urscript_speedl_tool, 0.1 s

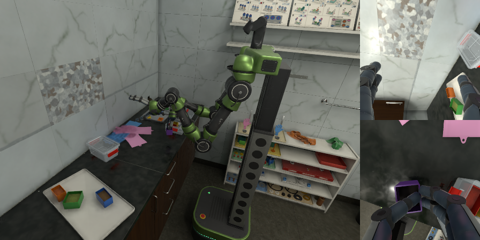R -41 756 1305, -19 98 4, -19 -7 98, 0, tips 0 -6 144, 12 7 146, -12 6 146. L -231 467 998, -99 14 7, 15 98 9, 126, tips 0 75 145, 12 -74 147, -12 -74 147. Base. Camera 866, 3 46 89, 100 -6 0

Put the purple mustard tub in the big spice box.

speedl(in_tool([-0.151, 0.196, -0.082, -0.16, -0.05, 0.87]), a=5) # right
rq_move(255) # right
set_thumb([0.000, 0.000, 0.000]) # right
set_index([0.000, 0.000, 0.000]) # right
set_middle([0.000, 0.000, 0.000]) # right
speedl(in_tool([-0.003, 0.000, 0.001, 0.00, 0.00, 0.00]), a=5) # left
rq_move(0) # left
set_thumb([0.000, 0.000, 0.000]) # left
set_index([0.000, 0.000, 0.000]) # left
set_middle([0.000, 0.000, 0.000]) # left
set_base([0.000, 0.000, 0.00])
